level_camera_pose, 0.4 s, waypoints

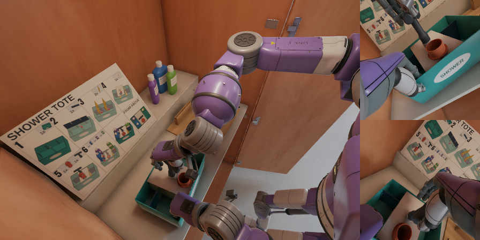R -73 504 249, 0 100 -1, -94 0 33, 48, tips -3 12 122, 21 73 125, 5 77 125, -7 88 121. L -26 620 156, -7 100 4, 85 8 -52, 0, tips 15 -42 124, 20 -54 125, 4 -52 125, -13 -50 121. Base. Camera 697, -5 74 67, 100 7 0
R482626312500600499406500533048t500500500i500500500m500500500r500500500 L494655289493600504585508448000t500500500i500500500m500500500r500500500 B500500500

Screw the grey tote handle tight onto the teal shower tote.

R481626313500600500412500548036t518505502i500504500m499500500r494501501 L494656289494600504585507448000t503463478i499521489m500508496r501507496
